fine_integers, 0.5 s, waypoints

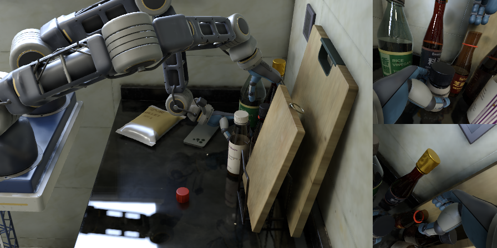R 834 81 206, -1 -1 -100, 100 0 -1, 55, tips 12 6 104, 18 72 105, 4 73 105, -10 73 102. L 784 120 45, 52 -70 -49, -81 -58 -2, 45, tips 12 -11 104, 17 -67 105, 3 -69 105, -10 -68 102. Camera 654 -1010 807, -2 84 -54, 100 3 1
83396,8099,20560,-22218,-22182,191,5452,1245,567,10437,1766,7239,10530,370,7320,10511,-1025,7337,10209,78446,11996,4506,21126,-10977,12522,4497,1238,-1055,10438,1733,-6698,10550,329,-6926,10510,-1021,-6826,10193

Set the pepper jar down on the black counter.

83370,8075,17461,-22225,-22190,10,3906,1254,1230,10438,1763,6662,10530,373,6713,10513,-1024,6735,10209,78447,11989,4518,21123,-10979,12531,7794,1252,808,10342,1731,-8601,10453,326,-8597,10513,-1031,-8298,10199
